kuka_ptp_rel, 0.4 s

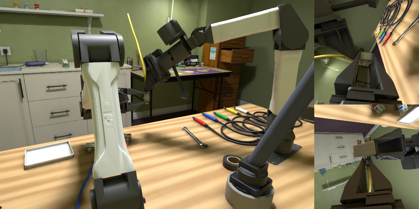R joints 42 5 100 22 98 12, 414 -1 180, 68 43 -60, -47 88 9, 12. L joints 16 31 118 -56 10 98, 394 25 158, -10 -100 -1, -18 3 -98, 27. Camera -194 421 363, 76 -58 -31, -60 -80 2

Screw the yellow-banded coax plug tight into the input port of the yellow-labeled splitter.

R: PTP_REL {A1 8.81, A2 14.79, A3 -22.57, A4 24.64, A5 31.13, A6 27.70}
R: GRIP(9.1)
L: PTP_REL {A1 -0.47, A2 0.00, A3 -0.01, A4 0.00, A5 1.27, A6 0.00}
L: GRIP(17.0)
